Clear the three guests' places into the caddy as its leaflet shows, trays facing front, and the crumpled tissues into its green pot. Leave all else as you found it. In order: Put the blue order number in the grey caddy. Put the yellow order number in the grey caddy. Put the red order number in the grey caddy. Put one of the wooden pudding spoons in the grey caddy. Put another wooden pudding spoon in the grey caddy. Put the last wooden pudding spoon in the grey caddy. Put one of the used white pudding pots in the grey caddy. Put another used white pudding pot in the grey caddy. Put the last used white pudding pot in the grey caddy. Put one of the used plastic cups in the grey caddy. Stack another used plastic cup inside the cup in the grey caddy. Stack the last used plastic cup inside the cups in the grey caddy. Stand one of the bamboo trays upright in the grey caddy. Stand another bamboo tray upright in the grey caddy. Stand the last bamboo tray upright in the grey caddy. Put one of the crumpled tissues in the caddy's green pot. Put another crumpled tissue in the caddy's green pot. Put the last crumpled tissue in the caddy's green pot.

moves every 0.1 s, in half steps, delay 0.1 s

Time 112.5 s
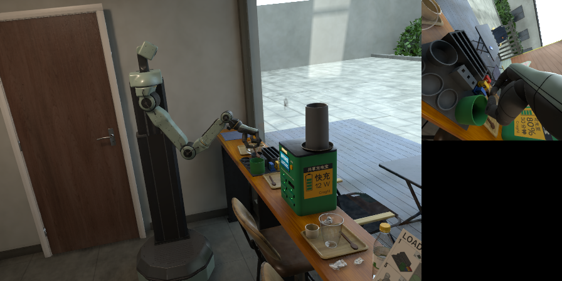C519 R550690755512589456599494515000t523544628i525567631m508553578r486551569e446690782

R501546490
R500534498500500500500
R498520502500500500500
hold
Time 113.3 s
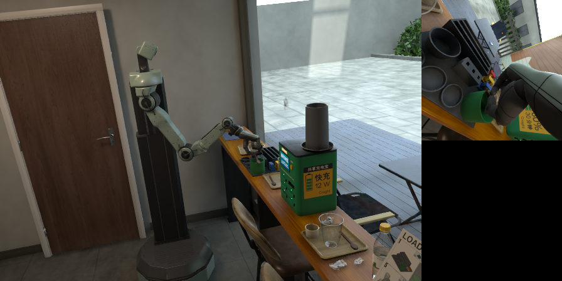C519 R550699754511589456599494513000t523544628i525567631m508553578r486551569e442692783

R500518498504500500500
R500516500504500500500
R500514500
R500512500
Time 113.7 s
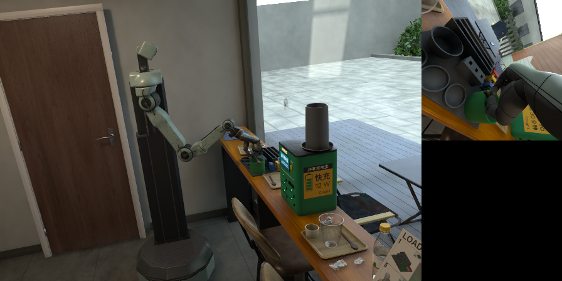C519 R550702754511590458599494513000t523545628i525567630m508553578r486551569e441693782

hold
hold
hold
Rt500502499i500498499
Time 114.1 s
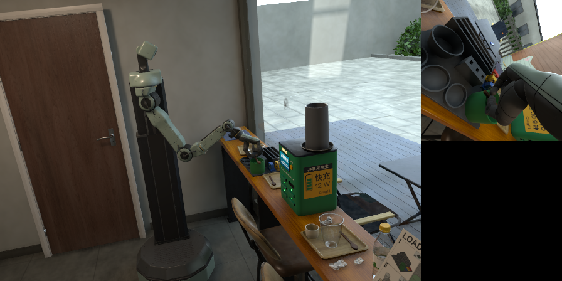C519 R550703754511590458599494513000t522544628i525567630m508553578r486551569e441693782

Rt500501500i500500501
Rt500499500i500501500
hold
Rt500499500i500502500
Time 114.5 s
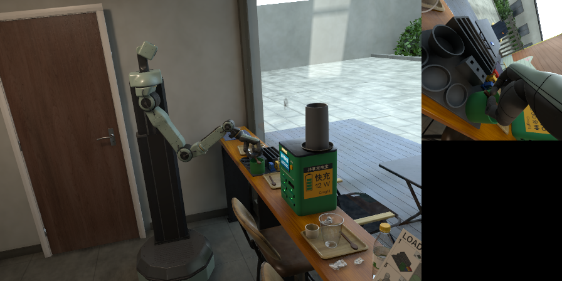C519 R550703754511590459599494513000t522543628i525568630m508553578r486551569e441693782

R500500500t500498500
Rt500495500i499506500m500500503r500499503
Rt500494501i499507500m500499507r500499506
Rm500499508r500499507
Rm500500507r500499506
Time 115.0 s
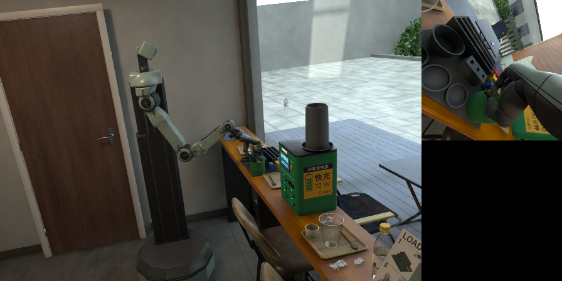C519 R550703754511590458599494513006t522538629i524574631m508552583r487549573e441693782

Rm500500505r500499504
Rr500499503
hold
Rr500500501
hold
